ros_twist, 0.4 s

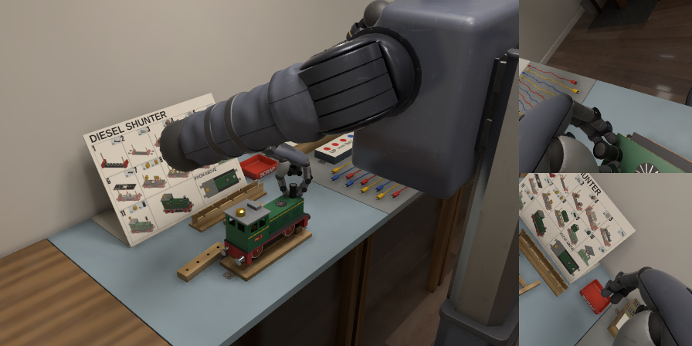R 439 -300 333, 0 0 -100, 94 34 0, 78, tips 15 0 124, 24 93 126, 7 93 126, -10 40 66, -21 39 59. L 397 -104 134, -1 -1 -100, 56 83 -1, 18, tips 15 -30 124, 24 -63 125, 6 -63 125, -10 -40 64, -21 -39 58. Base. Camera -257 766 774, 58 -66 -48, -75 -66 0

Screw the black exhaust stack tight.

right_twist: {linear: {x: 0.000, y: 0.000, z: 0.000}, angular: {x: 0.00, y: 0.00, z: 0.00}}
right_gripper: {position: 0.078}
right_thumb: {thumb_x: 0.000, thumb_y: 0.000, thumb_z: 0.000}
right_index: {index_x: 0.000, index_y: 0.000, index_z: 0.000}
right_middle: {middle_x: 0.000, middle_y: 0.000, middle_z: 0.000}
right_ring: {ring_x: 0.000, ring_y: 0.000, ring_z: 0.000}
right_little: {little_x: 0.000, little_y: 0.000, little_z: 0.000}
left_twist: {linear: {x: 0.002, y: 0.002, z: -0.004}, angular: {x: 0.02, y: -0.02, z: 0.34}}
left_gripper: {position: 0.014}
left_thumb: {thumb_x: 0.002, thumb_y: 0.006, thumb_z: 0.000}
left_index: {index_x: 0.001, index_y: 0.017, index_z: 0.000}
left_middle: {middle_x: 0.000, middle_y: 0.002, middle_z: 0.001}
left_ring: {ring_x: 0.000, ring_y: 0.000, ring_z: 0.000}
left_little: {little_x: 0.000, little_y: 0.000, little_z: 0.000}
cmd_vel: {linear: {x: 0.000, y: 0.000}, angular: {z: 0.000}}
